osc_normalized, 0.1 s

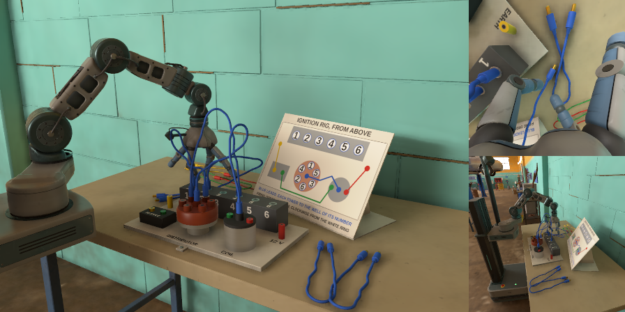R 578 -40 77, 0 -1 -100, 98 19 0, 25, tips 0 -22 158, 124 0 138, 0 22 157, -124 0 138. Base. Camera -398 -1075 529, 71 65 -27, 67 -74 -2

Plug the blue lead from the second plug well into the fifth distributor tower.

[-0.004, 0.004, -0.020, 0.000, 0.000, 0.055, 0.69, 0.000, 0.000, 0.000, 0.000, 0.000, 0.000, 0.000, 0.000, 0.000, 0.000, 0.000, 0.000, 0.000, 0.000, 0.000]
